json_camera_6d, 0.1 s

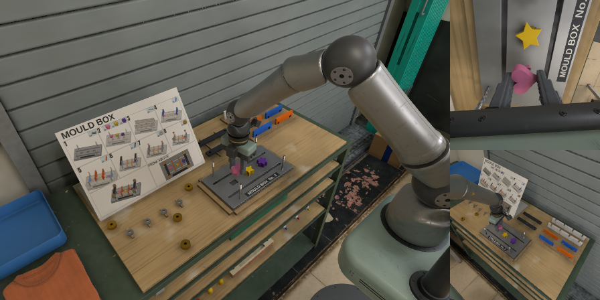R 43 61 1040, 1 77 64, 78 40 -48, 33. Camera 807, 0 -77 -64
{"arm": {"position": [0.043, 0.061, 1.040], "rotation": [0.624, -0.505, 0.596, 0.781, 0.396, -0.483], "gripper": 0.033}}

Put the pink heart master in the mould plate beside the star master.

{"arm": {"position": [0.033, 0.082, 1.043], "rotation": [0.740, -0.432, 0.515, 0.672, 0.474, -0.569], "gripper": 0.000}}
